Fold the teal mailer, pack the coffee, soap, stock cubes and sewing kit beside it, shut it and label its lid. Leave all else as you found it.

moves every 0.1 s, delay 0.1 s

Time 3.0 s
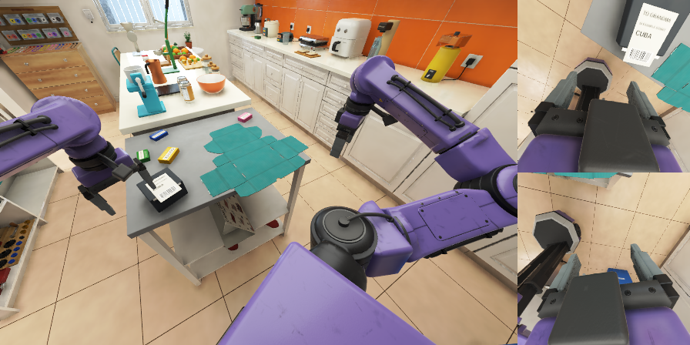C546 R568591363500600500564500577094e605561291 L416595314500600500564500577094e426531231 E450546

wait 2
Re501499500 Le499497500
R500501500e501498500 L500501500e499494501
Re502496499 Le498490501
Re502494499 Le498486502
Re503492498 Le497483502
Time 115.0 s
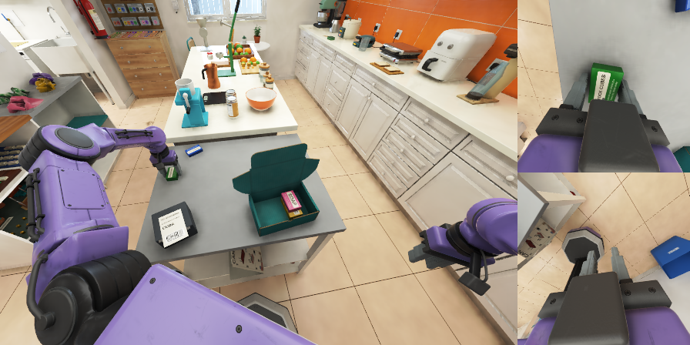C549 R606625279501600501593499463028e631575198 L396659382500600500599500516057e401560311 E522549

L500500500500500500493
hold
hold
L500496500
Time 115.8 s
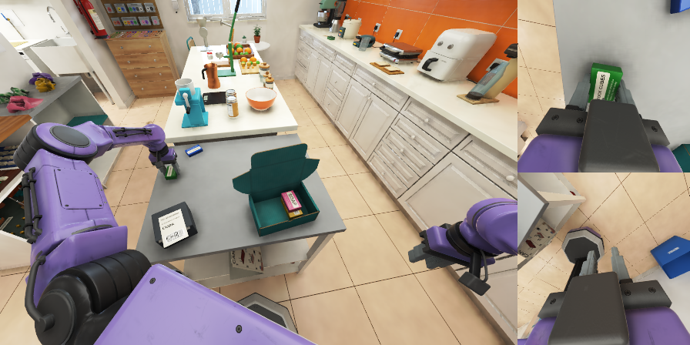C549 R606625279501600501593499463028e631575198 L396655382500600500599500516046e401558310 E522549

L500470499e494488490
hold
hold
hold
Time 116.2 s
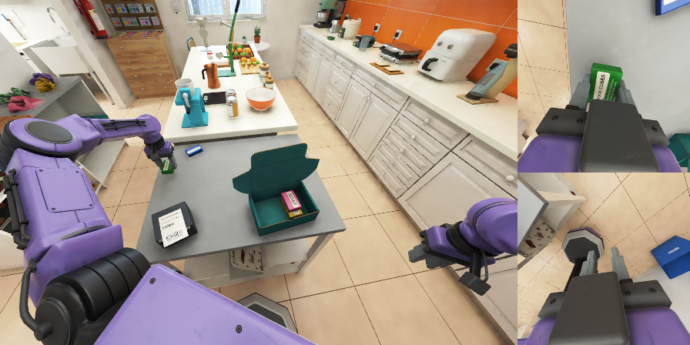C549 R606625279501600501593499463028e631575199 L396646382499600500599501516046e399554308 E522549

hold
hold
L505480496
L510464491
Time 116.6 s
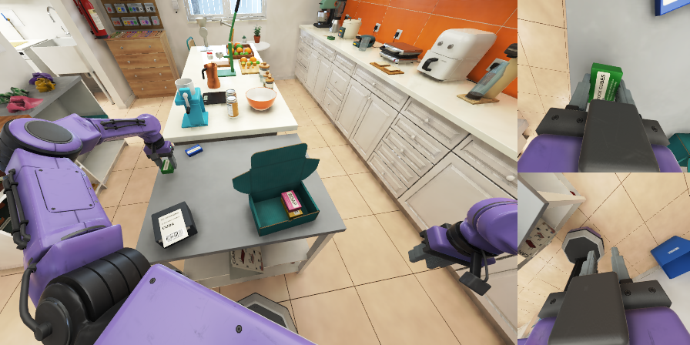C549 R606625279501600501593499463028e631575198 L396646382499600500599501516046e399553307 E522549

L522461480
L534472467500499500500
L545485457500498500500e495467473
L551494451
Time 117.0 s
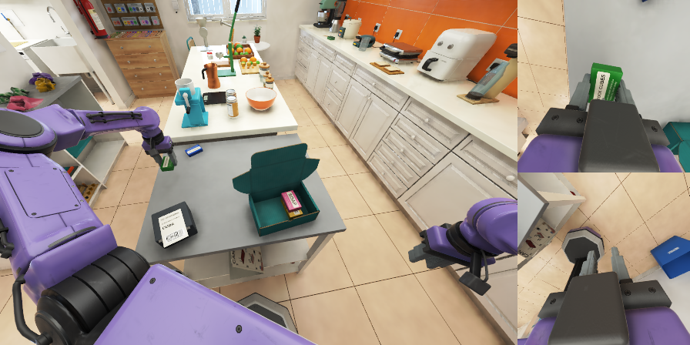C549 R606625279501600501593499463028e631575198 L403636376499600501599501516046e397546302 E522549

L555498448499498499500
L556500446499498499500
L557500445499498499500e524461485
L556500445499497500500e528462487
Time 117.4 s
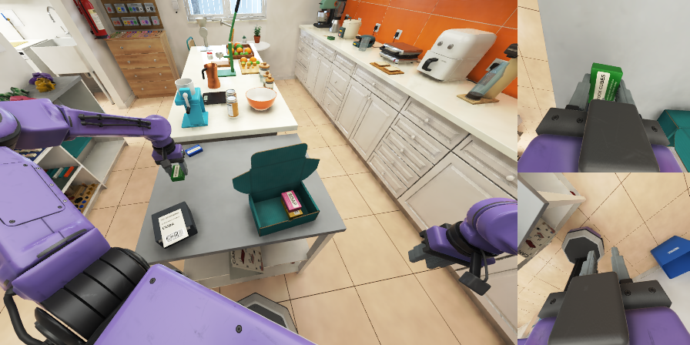C549 R606625279501600501593499463028e631575198 L420635361500600501598500518046e398535295 E522549

L555500445e529465488
L554500446499497500500e527470488
L553500445e527473489
L553500443500498499500e530474489
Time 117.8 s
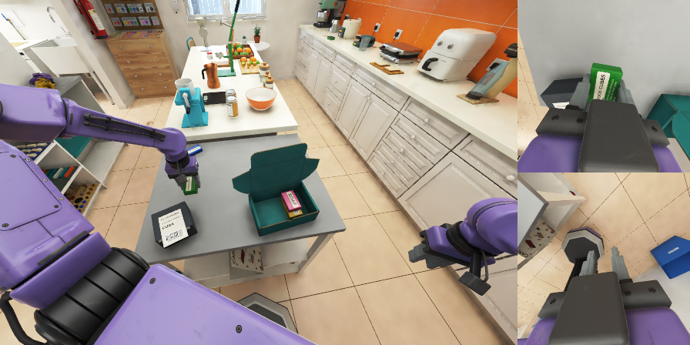C549 R606625279501600501593499463028e630575198 L438635343499600500598501521046e409522290 E522549

L554500441500498499500e533475489
L555500440e537476490
L557500445499498499500e540480494
L558501454499498499500e544484500
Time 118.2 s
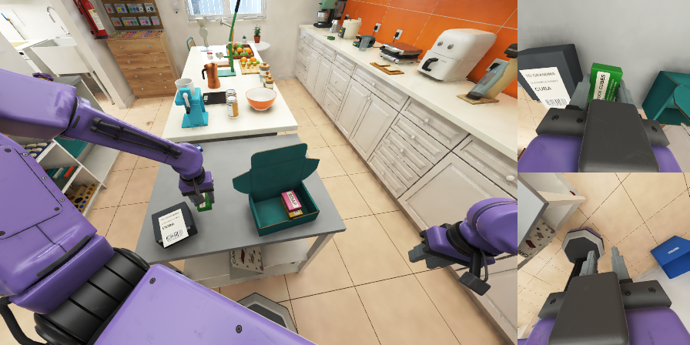C549 R606625279501600501593499463028e631575199 L455635326500600501597500523046e420514287 E522549

L560501469499498499500e545490507
L561501482499498500500e545496513
L564501496499498499500
L566501506499498499500
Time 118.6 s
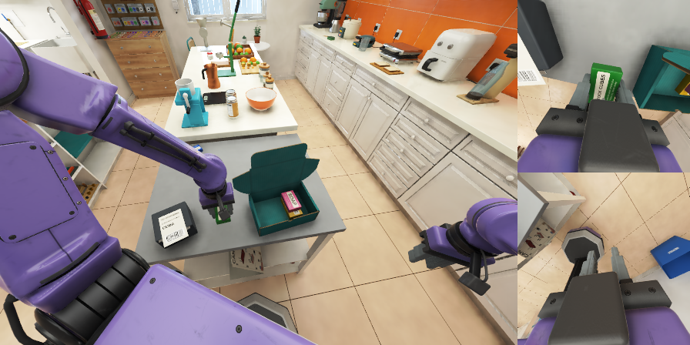C549 R606625279501600501593499463028e631575199 L473635318499600501597501525046e434512289 E522549

L569501515500498499500
L572500521500498499500
L573502524500498499500e546519524
L570506524500498499500e544523524
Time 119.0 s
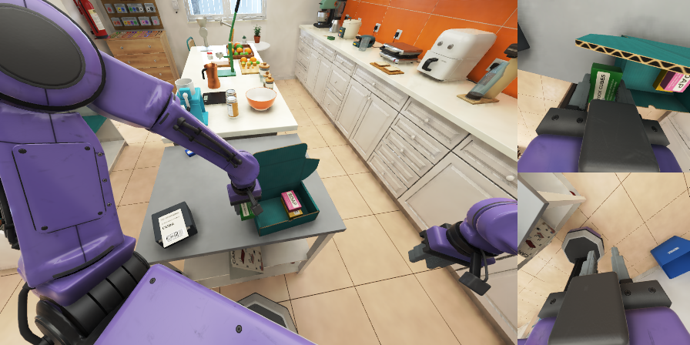C549 R606625279501600501593499463028e630575198 L494635324499600500596501528046e449515296 E522549

L558518520
L544533515500499499500
L527551509
L515561504
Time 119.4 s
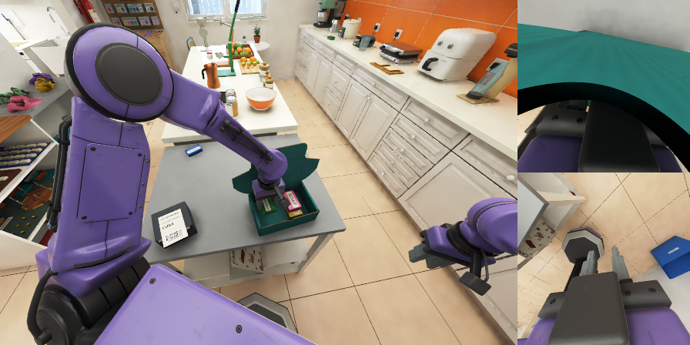C549 R606625279501600501593499463028e630575198 L508640329499600500596501529046e458521302 E522549

L506554501
L502538500
L501520500
L500509499500500499511
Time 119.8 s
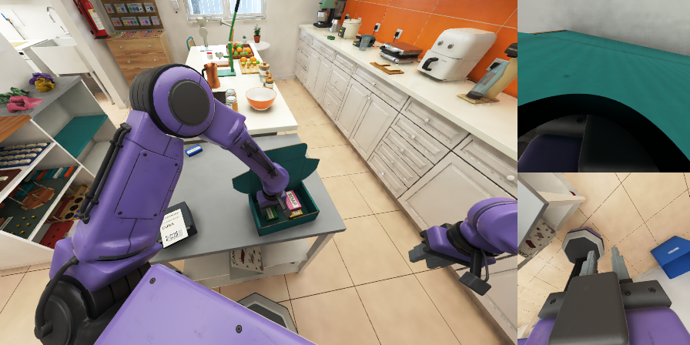C549 R606625279501600501593499463028e630575198 L510656330500600500596500529046e469531307 E522549

L500503499
hold
hold
hold
hold
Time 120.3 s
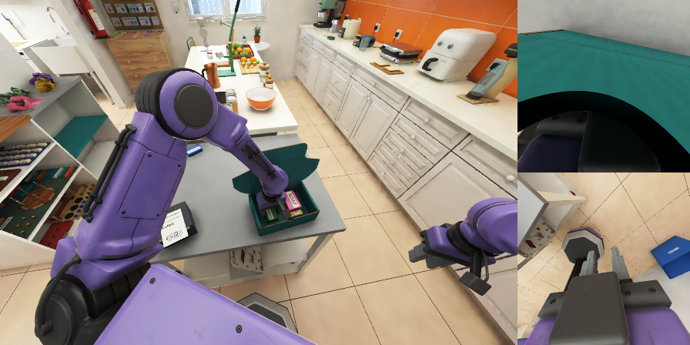C549 R606625279501600501593499463028e630575198 L511657330500600500596500529057e470532308 E522549

L500476500e487486495
L499453500e476473487
L496436498e465463480
L489435494500499500500e462463476
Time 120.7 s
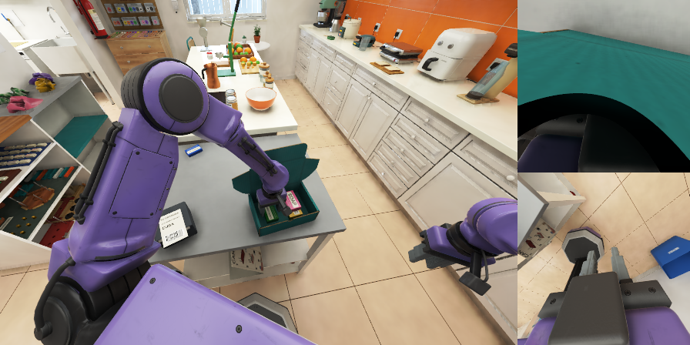C549 R606625279501600501593499463028e630575198 L510650330500600500596499529057e467529306 E522549

L472450487500498500500e459467475
L455468481500497501500e457470475
L440484475500496501500
L432493472499496501500
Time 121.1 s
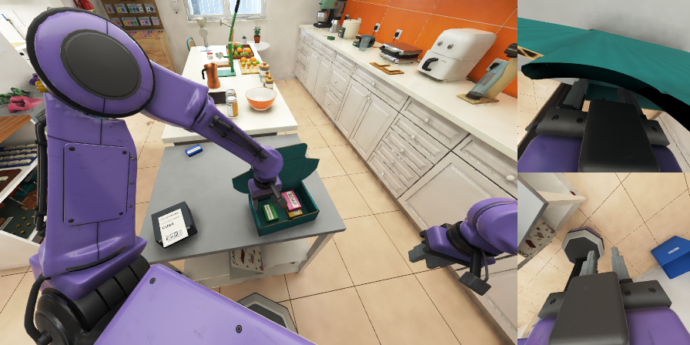C549 R606625279501600501593500463028e630575199 L502635326500600501595499531057e455518299 E522549

L428497470499495500500
L428498472499495500536
L431499480500495500500
L435500491500494501500e457494477
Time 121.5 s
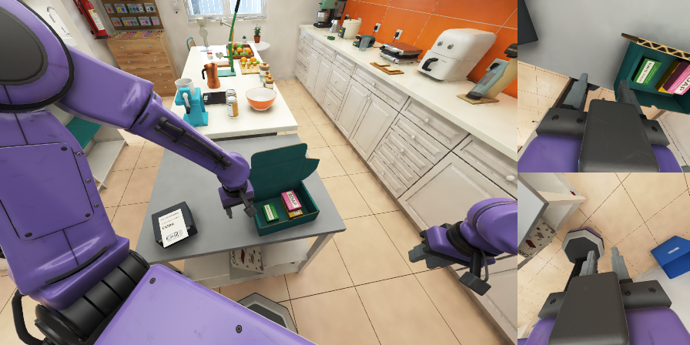C549 R606625279501600501593499463028e631575198 L481633318501600501593499536072e441512291 E522549

L440501508499491501500e461500486
L445501524499488501500e466505495
L450502541499485501500e473510505
L454502553500485501500e478513513
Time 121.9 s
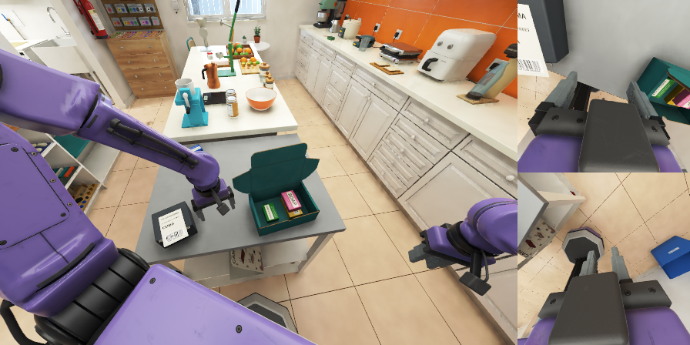C549 R606625279501600501593500463028e631575199 L463633320501600500590499544093e428511285 E522549

L462502553500486501500e484514517
L469502548500488501500e489513518
L475502542500490501500e493512517
L477502540501491501500e495512516
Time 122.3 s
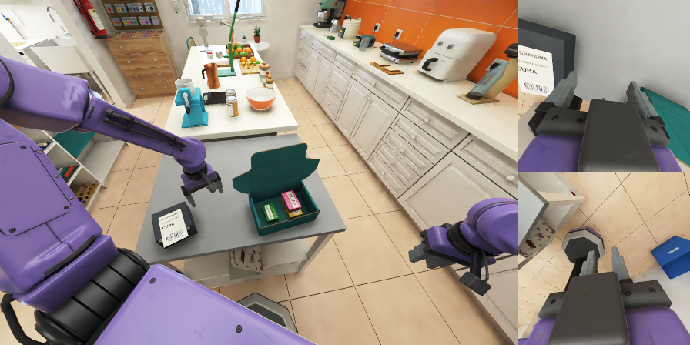C549 R606625279501600501593499463028e631575198 L451634335501600499582500557093e421515289 E522549

L475502548503492503500e499513519
L471503559506493505500e504515523
L468503568509496508500e510516526
L467504573512498509500e514517528
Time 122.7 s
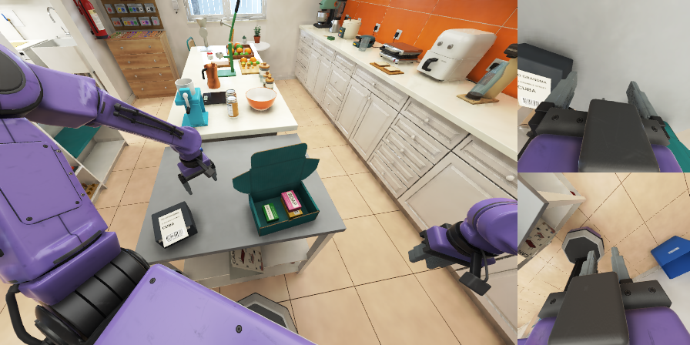C549 R606625279501600501593499463028e631575199 L444634351498600502577500563093e420519295 E522549

L467504576513499510500e517519529
L467504577514500511500e518521530
L468504578514500511500e519525531
L468503578514500511500e519528531
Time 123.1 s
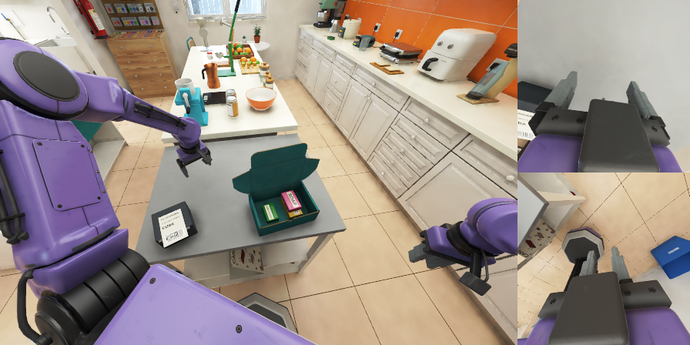C549 R606625279501600501593499463028e630575198 L433636373487598515576500564093e424525304 E522549

L469503578514500511500e518532531
L469503578514500512500e517537531
L469503578514500512500
L470505576514500511500
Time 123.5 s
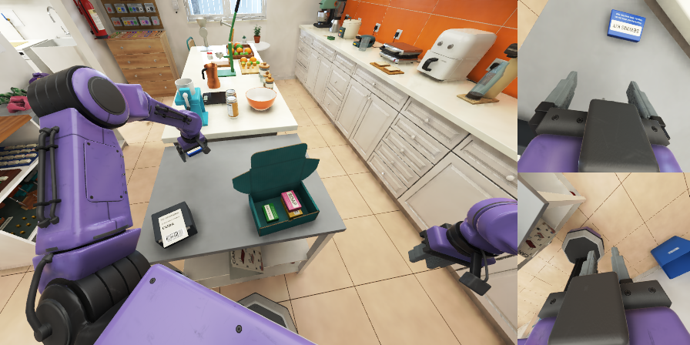C549 R606625279501600501593499463028e630575198 L424637397476593527576500565093e429534313 E522549

L473514567513500510500
L479522554511501508500
L486521535
L493514519
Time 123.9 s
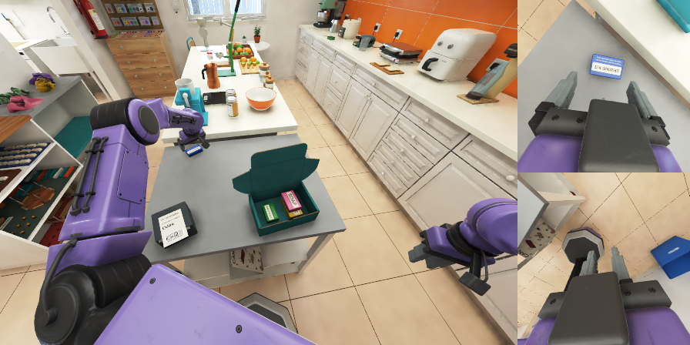C549 R606625279501600501593499463028e631575198 L415641417467586538576500565093e434550322 E522549

hold
hold
hold
hold
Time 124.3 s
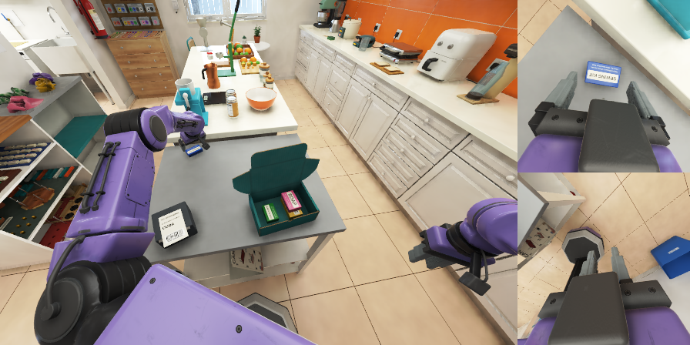C549 R606625279501600501593499463028e631575198 L414644420466585540576500564093e434556324 E522549

L494510509
L488520516500501500500
L486531517
L488537513
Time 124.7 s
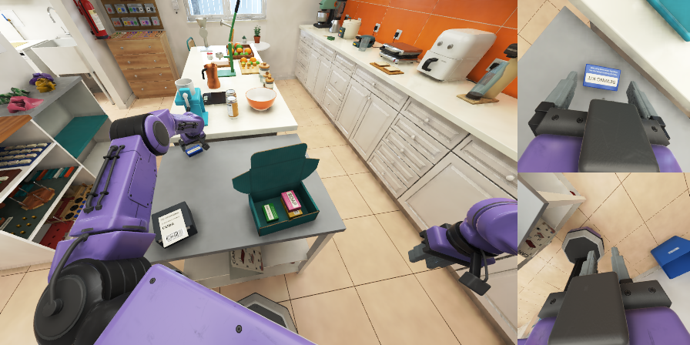C549 R606625279501600501593499463028e630575199 L412647423466585541577500564093e434560325 E522549

L493532507
L497523503
hold
hold
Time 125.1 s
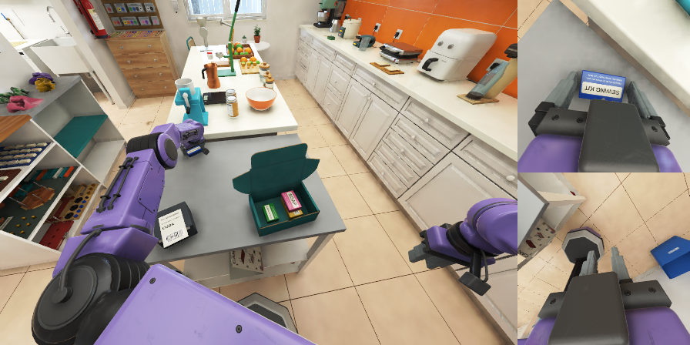C549 R606625279501600501593499463028e631575198 L410656425466585541577500564093e434573327 E522549

L500502500
hold
L500501500500501500492
L500500500
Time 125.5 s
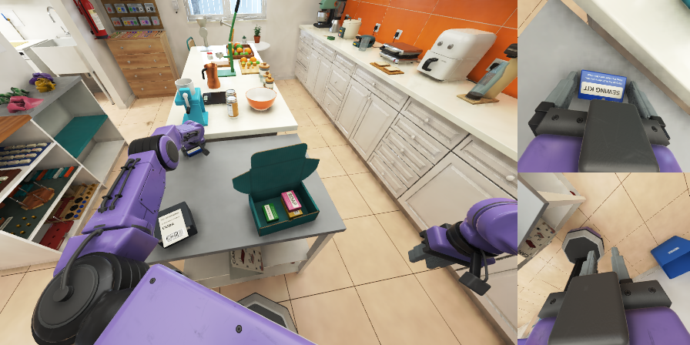C549 R606625279501600501593499463028e631575198 L410657425466585541577500564093e434575327 E522549

L500499500500500500492
hold
L500499500500500500495
L500493500
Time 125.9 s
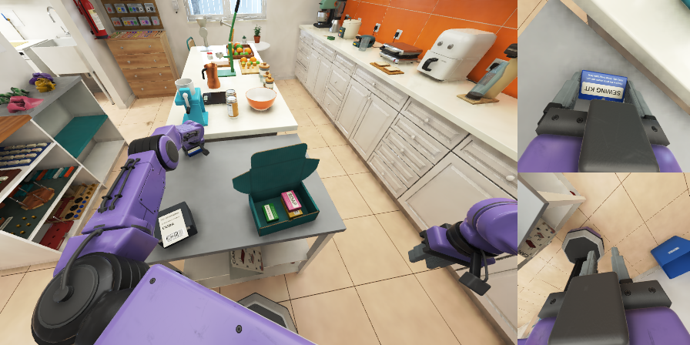C549 R606625279501600501593499463028e631575198 L410657425466585541577500564079e434575327 E522549

L500485500
L500469500
L500460499
L500464499
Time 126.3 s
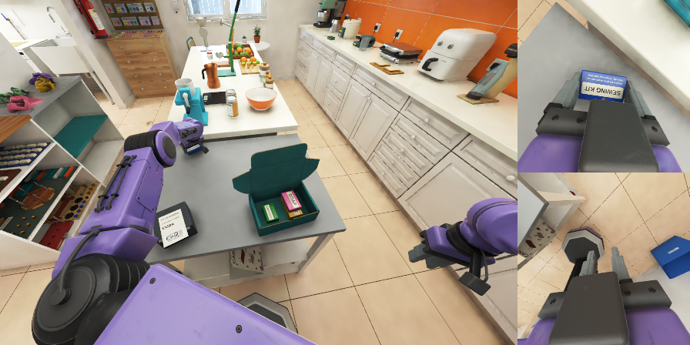C549 R606625279501600501593499463028e631575198 L410652425467585541578500563079e434572326 E522549

hold
hold
hold
hold
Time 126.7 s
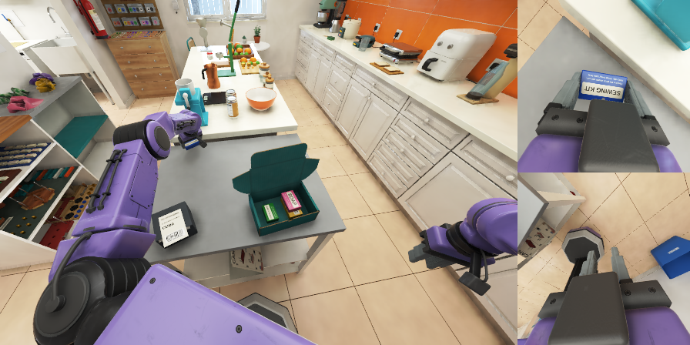C549 R606625279501600501593499463028e630575199 L410645425467585541578500563079e433564326 E522549

L500499500
L502497497
L510488483500498500500
L518478465500496500500e507442486
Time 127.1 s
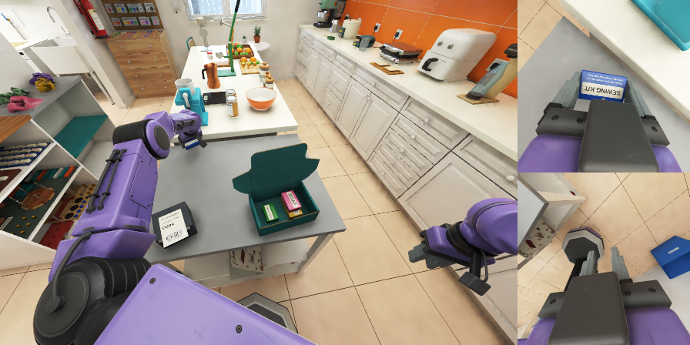C549 R606625279501600501593499463028e631575198 L411644424466585541577500563079e433562325 E522549

L525469450500495500500e514425478
L527467439500494500500e519424471
L526472434
L525480431499497500500
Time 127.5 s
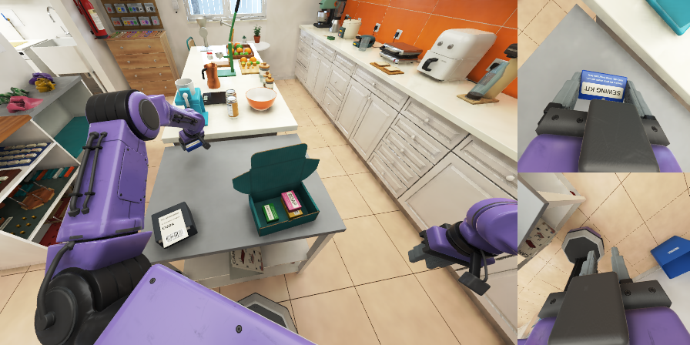C549 R606625279501600501593499463028e630575199 L418636411465585540575499566079e436545321 E522549

L524488429
L524494428498500500500
L524497426
L524499426498501499500e539468462
